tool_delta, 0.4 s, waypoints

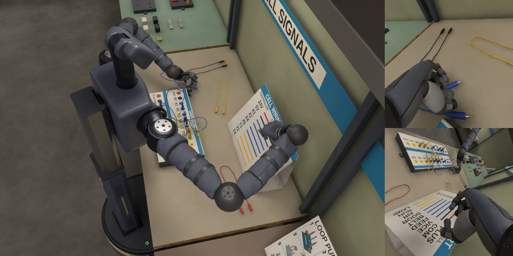R 321 1094 781, 21 96 18, -64 -1 77, 13, tips 17 27 106, 17 67 107, 6 43 74, -10 40 66, -22 39 60. L 20 1380 1361, 27 95 -14, -44 0 -90, 12, tips 17 -28 106, 17 -66 108, 6 -43 74, -10 -40 66, -21 -39 60. Base. Camera 1385, 1 79 61, 100 -1 0

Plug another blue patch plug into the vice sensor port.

R501501499500500500501t500500500i500500500m500500500r500500500l500500500 L496500511500499501500t500501501i500500500m500500500r500500500l500500499 B500500500
